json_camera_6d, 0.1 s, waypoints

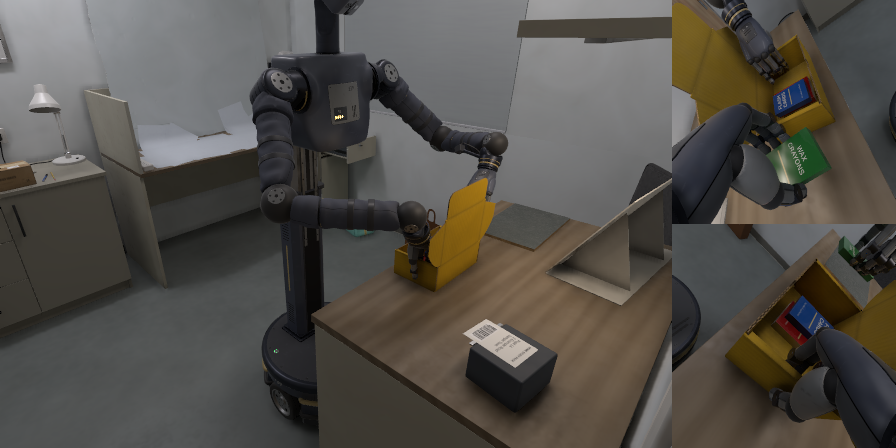R 221 130 1094, -2 92 38, 62 -29 73, 4, tips 15 32 123, 21 52 125, 4 51 123, -13 48 121, -28 88 110. L 414 -33 1248, 1 90 43, 56 -36 74, 51, tips 15 -9 125, 21 -75 125, 4 -75 125, -12 -75 122, -27 -71 109. Base. Camera 1442, -1 -90 -43
{"right": {"position": [0.221, 0.130, 1.094], "rotation": [-0.787, -0.251, 0.564, 0.617, -0.286, 0.733], "gripper": 0.004, "thumb": [0.015, 0.032, 0.123], "index": [0.021, 0.052, 0.125], "middle": [0.004, 0.051, 0.123], "ring": [-0.013, 0.048, 0.121], "little": [-0.028, 0.088, 0.110]}, "left": {"position": [0.414, -0.033, 1.248], "rotation": [-0.825, -0.234, 0.514, 0.565, -0.357, 0.744], "gripper": 0.051, "thumb": [0.015, -0.009, 0.125], "index": [0.021, -0.075, 0.125], "middle": [0.004, -0.075, 0.125], "ring": [-0.012, -0.075, 0.122], "little": [-0.027, -0.071, 0.109]}, "base": [0.000, 0.000, 0.000]}

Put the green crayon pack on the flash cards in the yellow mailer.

{"right": {"position": [0.218, 0.137, 1.096], "rotation": [-0.787, -0.256, 0.562, 0.616, -0.282, 0.735], "gripper": 0.000, "thumb": [0.015, 0.050, 0.118], "index": [0.020, 0.041, 0.121], "middle": [0.004, 0.048, 0.122], "ring": [-0.012, 0.045, 0.120], "little": [-0.027, 0.089, 0.110]}, "left": {"position": [0.372, -0.017, 1.214], "rotation": [-0.816, -0.245, 0.523, 0.577, -0.352, 0.737], "gripper": 0.037, "thumb": [0.015, -0.023, 0.124], "index": [0.020, -0.066, 0.124], "middle": [0.004, -0.071, 0.124], "ring": [-0.012, -0.073, 0.121], "little": [-0.027, -0.071, 0.109]}, "base": [0.000, 0.000, 0.001]}
